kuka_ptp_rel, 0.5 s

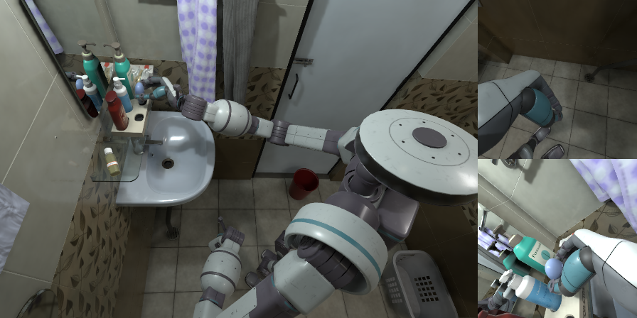R joints 59 11 -43 94 -10 -64 133, 894 70 1241, 74 64 -21, 64 -76 -9, 44, tips 21 23 153, 30 86 154, 6 89 155. L joints 27 52 -77 116 15 -69 157, 341 169 640, 10 -54 -83, -23 -83 51, 0, tips 20 -48 152, 25 -64 155, 9 -55 85. Torso joints 556. Base. Camera 161 502 2008, 26 -48 -84, -78 -61 11

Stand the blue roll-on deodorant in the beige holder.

R: PTP_REL {A1 -0.97, A2 -0.11, A3 0.00, A4 -0.41, A5 -0.90, A6 0.99, A7 0.36}
R: GRIP(29.0)
